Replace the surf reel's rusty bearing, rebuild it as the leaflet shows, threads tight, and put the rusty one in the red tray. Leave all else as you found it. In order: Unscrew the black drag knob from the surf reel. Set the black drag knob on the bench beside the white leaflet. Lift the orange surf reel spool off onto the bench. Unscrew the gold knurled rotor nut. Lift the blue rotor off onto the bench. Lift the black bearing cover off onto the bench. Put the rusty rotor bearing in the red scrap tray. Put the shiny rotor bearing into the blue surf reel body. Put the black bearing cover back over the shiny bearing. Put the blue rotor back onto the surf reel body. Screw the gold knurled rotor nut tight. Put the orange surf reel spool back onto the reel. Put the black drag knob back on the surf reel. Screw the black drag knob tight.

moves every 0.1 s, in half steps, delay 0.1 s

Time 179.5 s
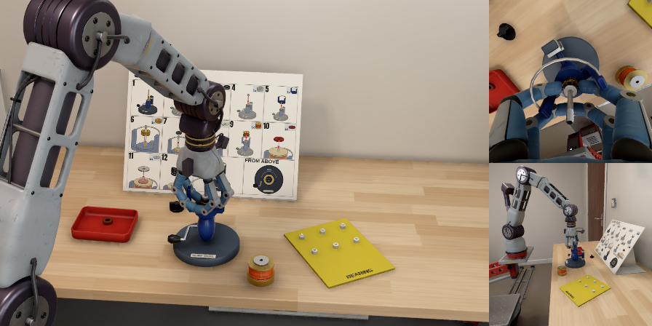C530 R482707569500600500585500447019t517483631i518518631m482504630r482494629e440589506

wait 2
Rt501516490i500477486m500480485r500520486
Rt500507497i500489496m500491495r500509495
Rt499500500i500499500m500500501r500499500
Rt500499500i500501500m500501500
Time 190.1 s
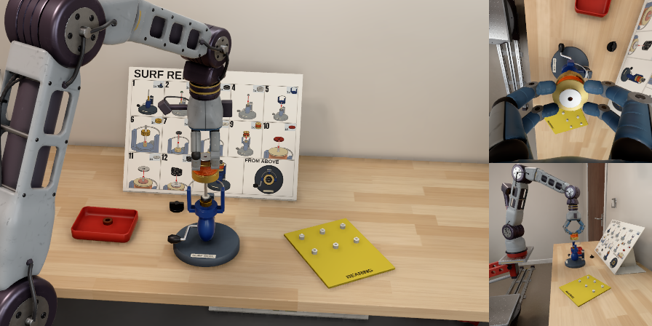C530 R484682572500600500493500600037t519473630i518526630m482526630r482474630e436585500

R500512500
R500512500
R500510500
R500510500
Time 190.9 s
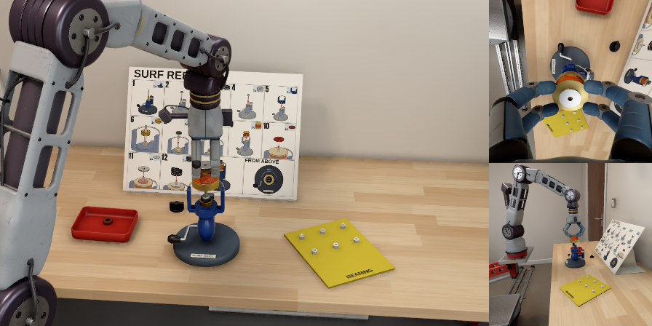C530 R484687572500600500493500600037t519473630i518526630m482526630r482474630e437586501

R500510500
R500510500
R500510500
R500512500
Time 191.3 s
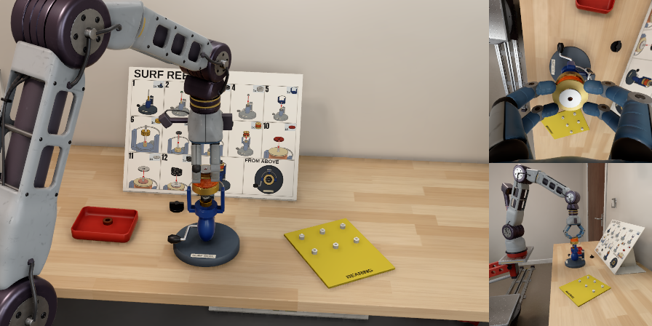C530 R484689572500600500493500600037t519473630i518526630m482526630r482474630e437586502

R500512500
R500512500
R500510500
R500510500
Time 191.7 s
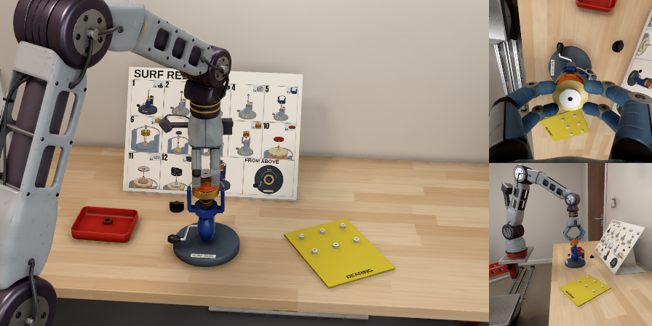C530 R484692572500600500493500600037t519473630i518526630m482526630r482474630e438586503

R500510500
R500510500
R500510500
R500510500t500503498r500504499
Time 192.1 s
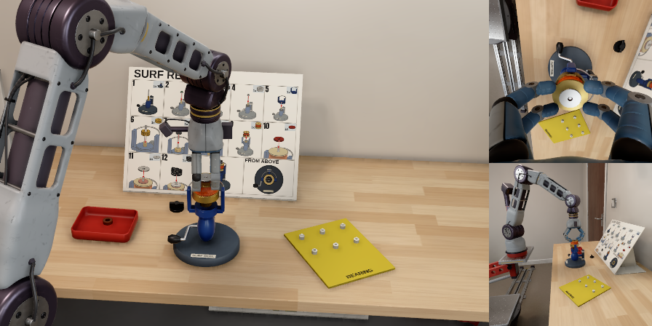C530 R484694572500600500493500600037t519473630i518526630m482526630r482474630e438587503

R500512500
R500512500
R500510500
R500510500
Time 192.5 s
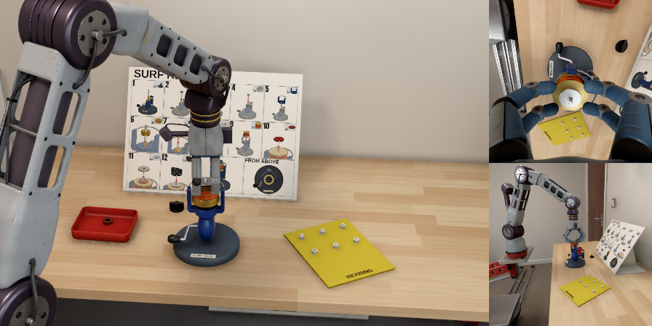C530 R484696572500600500493500600037t519473630i518526630m482526630r482474630e439587504

R500510500
R500500500
hold
hold
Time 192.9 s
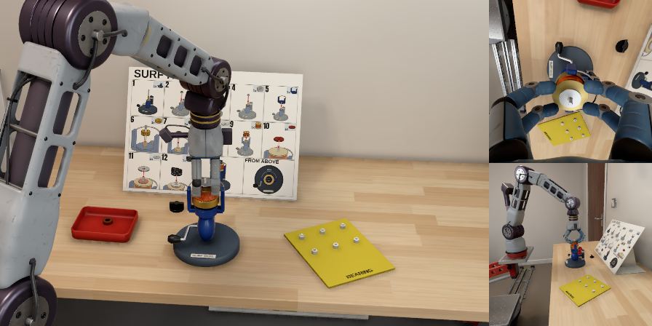C530 R484697572500600500493500600037t519473630i518526630m482526630r482474630e439588504

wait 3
Rt500502499i500497499m500497499r500503499
Rt500501500i500499500m500499500r500501500
Rt500499500i500501500m500501500r500499500
hold
Rt500499500i500501500m500501500r500499500
Rt500498500i500502500m500502500r500498500
Rt500496500i500503500m500503500r500497500
Ri500503500m500503500r500497500
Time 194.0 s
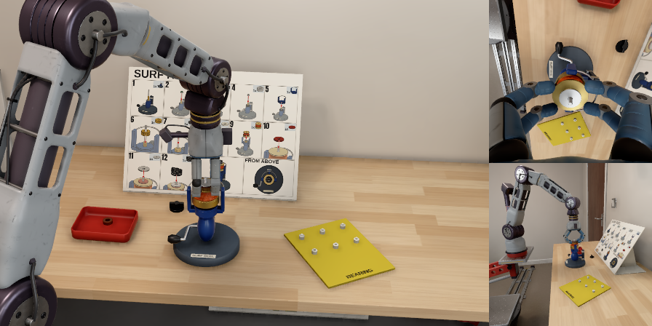C530 R484697572500600500493500600040t519472630i518528630m482527630r482472630e439588504

Rt500498500m500503500
hold
Rt500500501r500499501
Ri500501501
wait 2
R500478500
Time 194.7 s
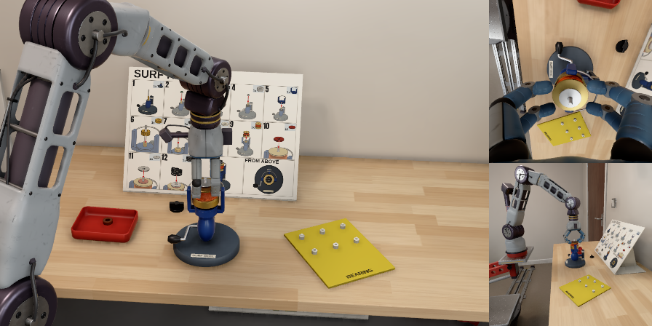C530 R484697572500600500493500600046t519469631i518531631m482531630r482469631e439588504

R500456500
R500450500500498500500
R494462511500490500500i500498500m500499500r500502500
R467486565500470500500t500504500i500495500m500495500r500505500
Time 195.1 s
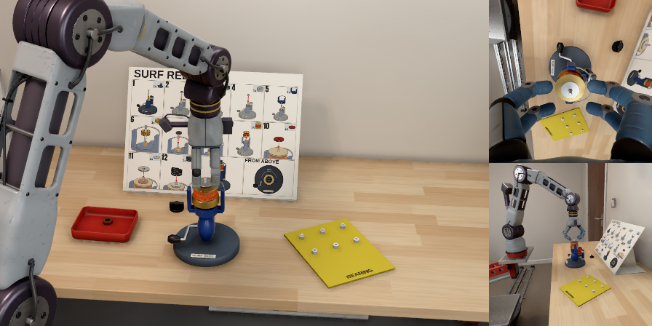C530 R484689572500600500492500600046t519469631i518531631m482531630r482469631e437586502

R440514616500450500500t500505500i500495500r500505500
R437540621500436500500t500506500i500495500m500495500r500505500
R450552596500430500500i500495500m500495500r500505500
R461568576500428500500t500503500i500495500m500495501r500505500
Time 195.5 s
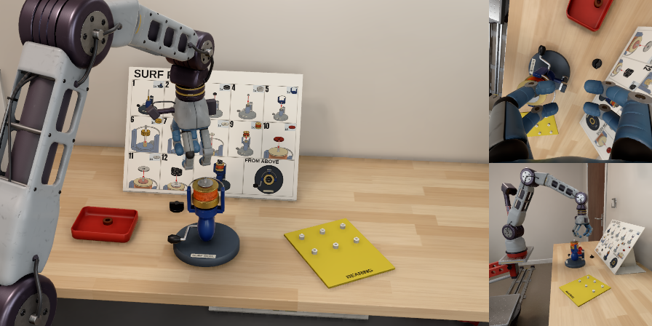C530 R475691591500600500461500592037t519474631i518526631m482526630r482474631e437592514

R467578565503428500500
R472588552503434500500t500503500m500498500
R477594540503444500500t500498500
R486594526501458501500t500501499i500495498m500495498r500504498
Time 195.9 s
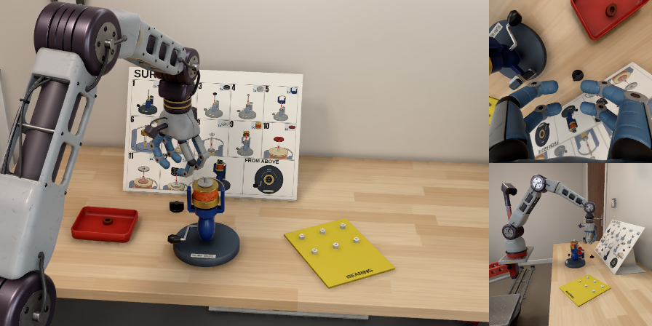C530 R468707606500600499420500560029t519477631i518521631m482522631r482479631e437602528

R492584515500470500500t500501500i500499500m500499500r500501500
R497562508501480499500i500499499m500498499r500502499
R499536501501490499500t500502501i500502501m500502501r500498501
R500516500t500501500
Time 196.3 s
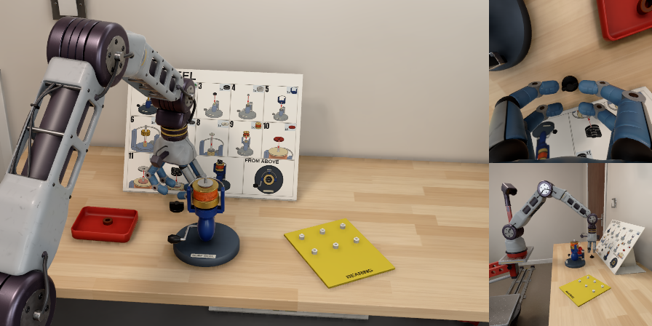C530 R465725610500600500407500538026t519478631i518519630m482519630r482481630e438610537

hold
hold
hold
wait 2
R501524499
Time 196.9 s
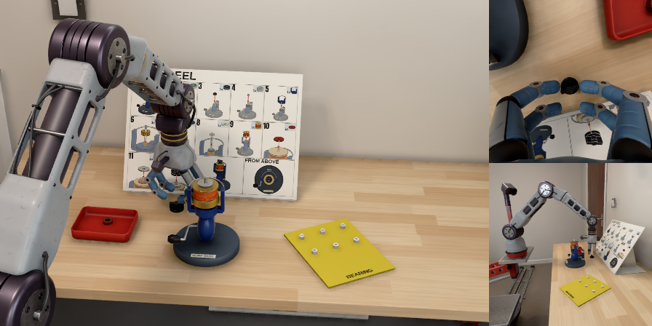C530 R465727610500600500407500538026t519479631i518521631m482521631r482479631e439611538

R501544499
R500546500
R500528500
R500516500
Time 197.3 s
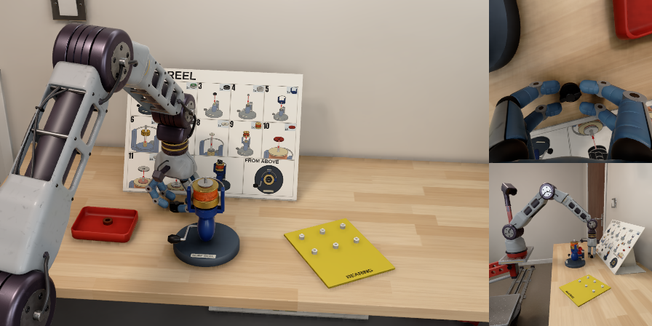C530 R466733610500600500407500538026t519479631i518521631m482521631r482479631e440614540

hold
hold
Rt500502500i500498500m500498500r500502500
Rt500506500i500495500m500495500r500505500
hold
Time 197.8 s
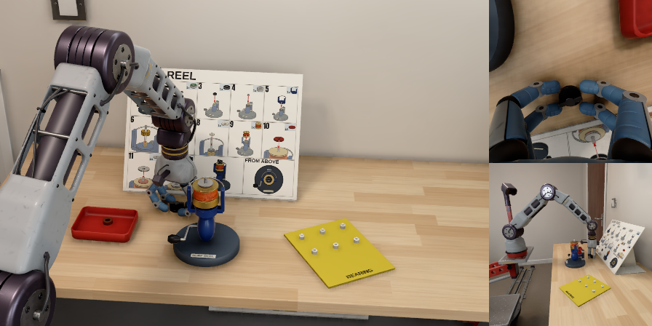C530 R466735610500600500407500538022t519481631i518519631m482519631r482481630e440615541

Ri500495500m500495500r500505500
Rt500502500i500495500m500495500r500505500
Rt500502500i500495500m500495500r500505500
Rt500503500i500499500m500495500r500500501
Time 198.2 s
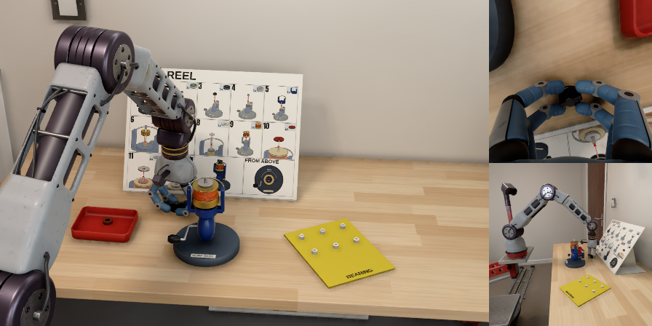C530 R466735610500600500407500538014t519485631i518515631m482514631r482485631e440615541

Rt500504500m500500499
Rt500501499i500496498m500497498r500504498
Rt499502497i500492496m500493496r500507496
Rt499504497i500489495m500490495r500510495
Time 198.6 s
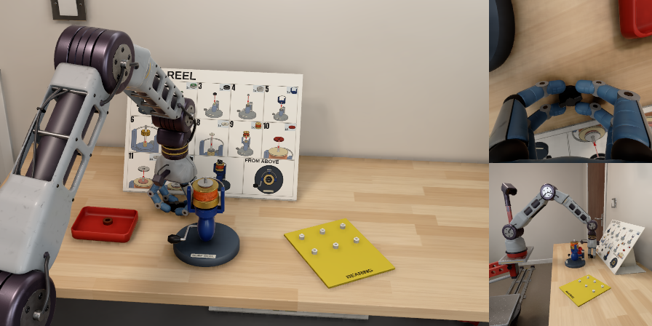C530 R466735610500600500407500538013t519486631i518515631m482514631r482485631e440615541

Rt500504497i500490495
hold
hold
R500486500r500510495
R500464500500498500500
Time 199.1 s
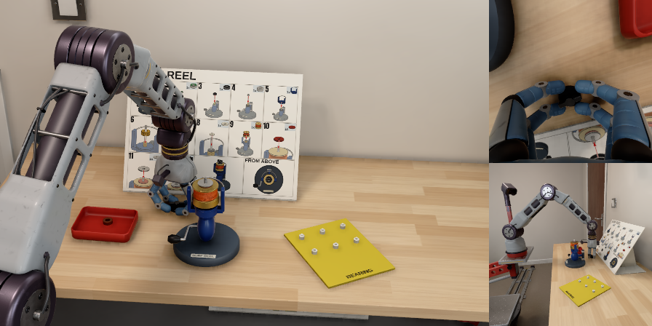C530 R466734610500600500407500538013t519485630i518514631m482513631r482485631e440614540

R500432500500496500500
R500410497500490500500
R505396488500470500500
R513396475500448500500
